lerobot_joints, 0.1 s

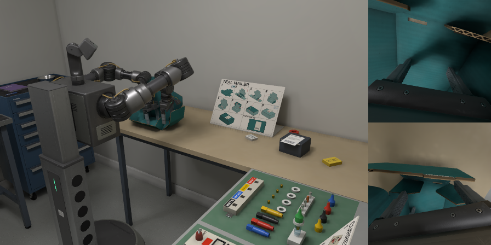R joints 113 21 -116 104 -60 9 66, 549 -139 924, 15 11 -98, -95 -26 -17, 109. L joints 98 3 -107 74 -69 15 73, 574 14 866, 0 -14 -99, 100 0 0, 84. Torso joints 662. Base. Camera -850 -1339 1607, 74 57 -37, 60 -80 -3
{"right_j1.pos": 112.8, "right_j2.pos": 21.4, "right_j3.pos": -116.5, "right_j4.pos": 103.7, "right_j5.pos": -60.0, "right_j6.pos": 9.1, "right_j7.pos": 66.4, "right_grip.pos": 100, "left_j1.pos": 98.0, "left_j2.pos": 2.7, "left_j3.pos": -106.7, "left_j4.pos": 73.8, "left_j5.pos": -68.7, "left_j6.pos": 14.7, "left_j7.pos": 73.2, "left_grip.pos": 76, "t1.pos": 662.3, "forward.pos": 0.0, "left.pos": 0.0, "turn_left.pos": 0.0}

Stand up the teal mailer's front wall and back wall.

{"right_j1.pos": 111.8, "right_j2.pos": 20.4, "right_j3.pos": -117.1, "right_j4.pos": 101.1, "right_j5.pos": -60.3, "right_j6.pos": 11.3, "right_j7.pos": 64.8, "right_grip.pos": 100, "left_j1.pos": 97.0, "left_j2.pos": 2.5, "left_j3.pos": -107.2, "left_j4.pos": 73.3, "left_j5.pos": -68.0, "left_j6.pos": 14.1, "left_j7.pos": 72.8, "left_grip.pos": 77, "t1.pos": 661.0, "forward.pos": 0.0, "left.pos": 0.0, "turn_left.pos": 0.0}
